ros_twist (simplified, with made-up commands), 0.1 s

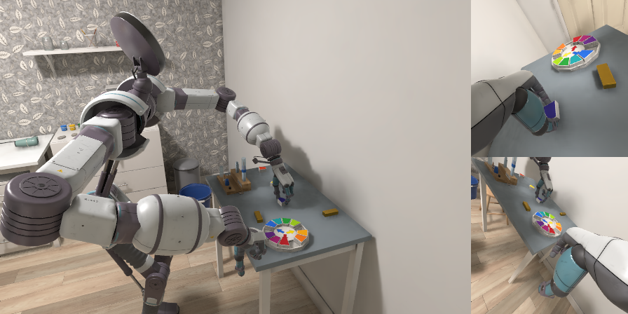R 503 -454 104, 0 0 -100, 69 72 0, 46, tips 21 12 153, 22 103 155, 9 54 93. L 703 44 32, 0 0 -100, -56 83 0, 21, tips 21 -28 153, 23 -85 154, 9 -54 89. Base. Camera 440 -1241 828, 3 92 -40, 100 -4 -3

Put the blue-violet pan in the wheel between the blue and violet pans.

right_twist: {linear: {x: 0.000, y: 0.000, z: 0.000}, angular: {x: 0.00, y: 0.00, z: 0.00}}
right_gripper: {position: 0.047}
right_thumb: {thumb_x: 0.000, thumb_y: 0.000, thumb_z: 0.000}
right_index: {index_x: 0.000, index_y: 0.000, index_z: 0.000}
right_middle: {middle_x: 0.000, middle_y: 0.000, middle_z: 0.000}
left_twist: {linear: {x: -0.018, y: -0.035, z: 0.095}, angular: {x: 0.00, y: 0.00, z: -0.37}}
left_gripper: {position: 0.006}
left_thumb: {thumb_x: 0.001, thumb_y: -0.016, thumb_z: -0.002}
left_index: {index_x: 0.000, index_y: 0.011, index_z: -0.003}
left_middle: {middle_x: 0.000, middle_y: 0.003, middle_z: -0.014}
cmd_vel: {linear: {x: 0.000, y: 0.000}, angular: {z: 0.00}}
